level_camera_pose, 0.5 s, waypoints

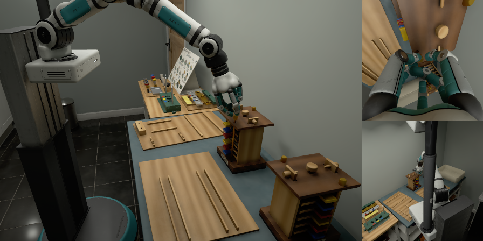R 198 384 872, 38 92 -10, 60 -33 -73, 21, tips 0 -18 147, 20 -6 147, -10 -14 116, -12 17 147, -18 -6 147. Base. Camera 647, 0 44 90, 100 1 0
R549596468538592490560467427021t500500500i500500500m500500500r500500500l500500500 B500500500

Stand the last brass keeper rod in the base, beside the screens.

R548592468538592490560467427021 B500499500
